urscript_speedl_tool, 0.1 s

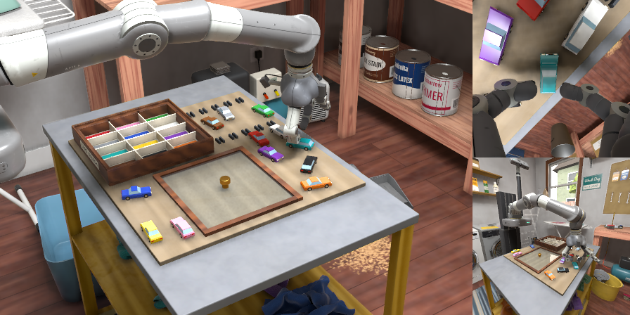R 135 858 1509, 3 99 10, 41 -10 91, 29, tips 0 -31 157, 30 125 157, 0 21 160, -30 122 160. Base. Camera 914, -2 52 85, 100 4 0

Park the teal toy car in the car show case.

speedl(in_tool([0.000, 0.000, 0.000, 0.00, 0.00, 0.00]), a=5)
rq_move(217)
set_thumb([0.000, 0.035, 0.000])
set_index([0.000, 0.000, 0.000])
set_middle([0.000, 0.000, 0.000])
set_ring([0.000, 0.000, 0.000])
set_base([0.000, 0.000, 0.00])
